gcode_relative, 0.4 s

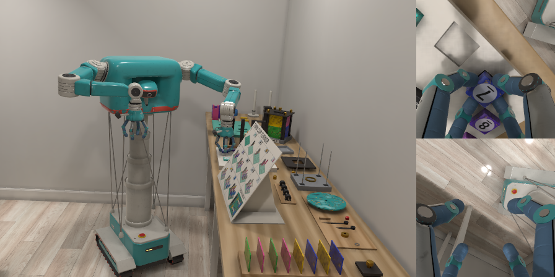R 410 -196 127, 0 0 -100, -78 62 0, 67, tips 0 -40 123, 41 0 123, 0 40 123, -40 0 123. L 534 246 37, 1 0 -100, -50 -86 -1, 27, tips 0 19 123, 20 0 123, 0 -21 123, -20 0 123. Base. Camera 2077 -877 665, -80 53 -29, 53 84 6

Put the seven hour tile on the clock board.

T1 G91 G1 X0.0 Y0.0 Z0.0 A0.0 B0.0 C0.0 S67.0
T2 G91 G1 X0.1 Y-0.7 Z-2.4 A0.0 B0.0 C0.0 S29.1
T2 M100 (thumb) 0.0 11.2 4.0
T2 M100 (index) 16.0 0.0 6.3
T2 M100 (middle) 0.0 -15.9 6.1
T2 M100 (ring) -16.1 0.0 6.4
